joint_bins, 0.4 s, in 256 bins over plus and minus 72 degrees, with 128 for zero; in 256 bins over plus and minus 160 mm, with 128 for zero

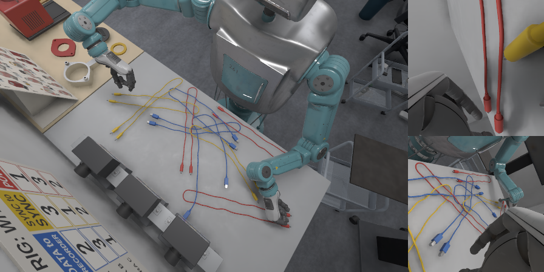R joints 89 73 -66 99 123 -81 -91, 483 -321 179, 29 10 -95, -35 94 0, 14, tips 15 26 125, 16 67 125, 6 43 74. L joints 24 30 -21 113 -34 -110 9, 453 444 34, -35 76 -55, -91 -42 0, 12, tips 15 -28 124, 15 -65 126, 7 -44 74. Torso joints 193. Base. Camera 659 174 809, -31 -20 -93, -62 78 4

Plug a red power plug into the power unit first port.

128 128 128 128 128 128 128 38 128 128 128 128 128 128 128 128 128 123 119 135 122 119 137 126 31 128 128 128 128 128 128 128 128 128 128 128 128 128
